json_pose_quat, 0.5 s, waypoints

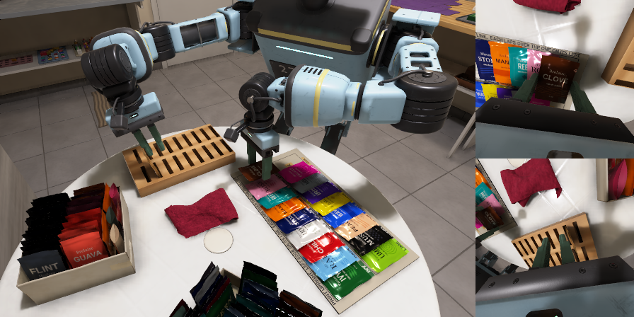R 639 -179 134, -14 20 -97, 75 -62 -23, 19. L 491 27 51, 6 9 -99, -53 -84 -11, 63. Base. Camera 991 267 570, -64 -39 -66, -52 85 0
{"right": {"position": [0.639, -0.179, 0.134], "rotation": [0.119, -0.899, -0.421, 0.021], "gripper": 0.019}, "left": {"position": [0.491, 0.027, 0.051], "rotation": [0.050, -0.960, 0.276, -0.016], "gripper": 0.063}, "base": [0.000, 0.000, 0.000]}

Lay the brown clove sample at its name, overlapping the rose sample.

{"right": {"position": [0.649, -0.221, 0.124], "rotation": [0.110, -0.854, -0.505, 0.069]}, "left": {"position": [0.486, 0.021, 0.048], "rotation": [0.068, -0.966, 0.248, -0.017], "gripper": 0.060}}
